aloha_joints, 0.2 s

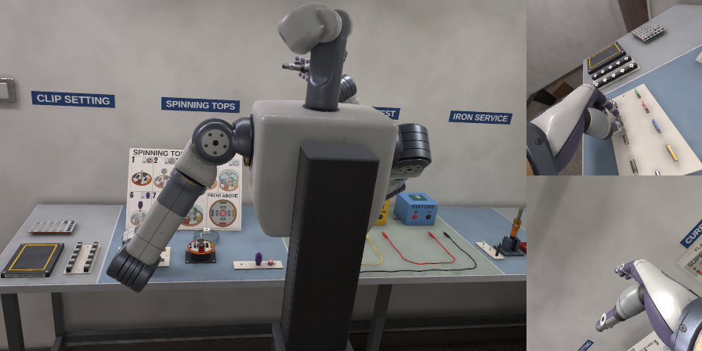R joints 51 16 -27 126 11 -66 119, 570 -32 1430, 50 86 11, 86 -51 8, 96, tips 15 -12 123, 21 106 124, 4 106 125, -13 107 122, -28 104 102. L joints -12 31 -5 109 -13 -94 109, 384 448 829, 19 6 -98, 7 -100 -5, 4, tips 15 -32 125, 16 -58 126, 7 -44 74, -10 -40 65, -21 -39 59. Torso joints 809. Base. Camera -884 260 1594, 92 -14 -35, -13 -99 8
[-0.216, 0.539, -0.089, 1.905, -0.219, -1.644, 1.903, 0.04, 0.015, -0.032, 0.125, 0.016, -0.058, 0.126, 0.007, -0.044, 0.074, -0.010, -0.040, 0.065, -0.021, -0.039, 0.059, 0.887, 0.284, -0.471, 2.205, 0.186, -1.158, 2.077, 1.00, 0.015, -0.012, 0.123, 0.021, 0.106, 0.124, 0.004, 0.106, 0.125, -0.013, 0.107, 0.122, -0.028, 0.104, 0.102, 0.809, 0.000, 0.000, 0.000]

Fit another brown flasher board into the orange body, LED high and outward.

[-0.216, 0.539, -0.089, 1.905, -0.219, -1.644, 1.903, 0.00, 0.015, -0.035, 0.124, 0.016, -0.055, 0.125, 0.007, -0.044, 0.072, -0.010, -0.040, 0.064, -0.021, -0.039, 0.059, 0.887, 0.284, -0.471, 2.204, 0.186, -1.158, 2.077, 1.00, 0.015, -0.012, 0.123, 0.021, 0.106, 0.124, 0.004, 0.106, 0.125, -0.013, 0.107, 0.122, -0.028, 0.104, 0.102, 0.809, 0.000, 0.000, 0.000]
